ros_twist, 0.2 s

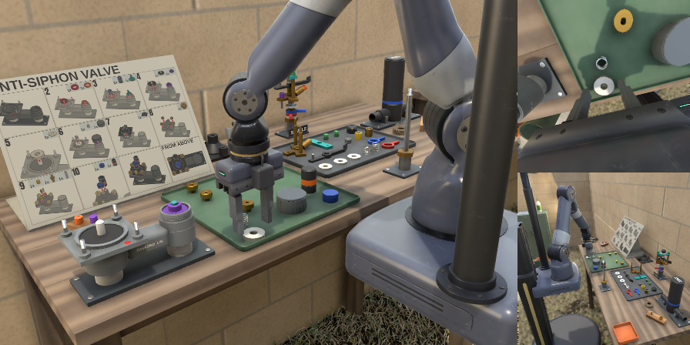R 290 261 35, 1 0 -100, 0 -100 0, 52. Base. Camera -346 723 443, 74 -56 -37, -62 -79 -4

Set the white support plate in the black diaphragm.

twist: {linear: {x: 0.000, y: 0.000, z: -0.060}, angular: {x: 0.00, y: 0.00, z: 0.00}}
gripper: {position: 0.052}
cmd_vel: {linear: {x: 0.000, y: 0.000}, angular: {z: 0.00}}
